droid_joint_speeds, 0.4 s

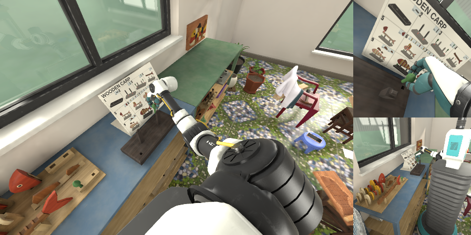R joints 33 22 71 33 -70 -20, 595 -379 131, 0 3 -100, 98 20 1, 20, tips 15 29 124, 24 65 125, 6 63 125, -9 40 60, -20 38 55. Torso joints 440. Base. Head -43 49. Camera 50 -58 740, 48 -44 -76, -68 -73 0

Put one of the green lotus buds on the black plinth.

[0.01, 0.07, -0.18, 0.17, 0.12, -0.21, 0.95, 0.000, 0.000, 0.000, 0.000, 0.000, 0.000, 0.000, 0.000, 0.000, 0.000, 0.000, 0.000, 0.000, 0.000, 0.000, 0.000, 0.000, 0.000, 0.000, 0.00, 0.00]
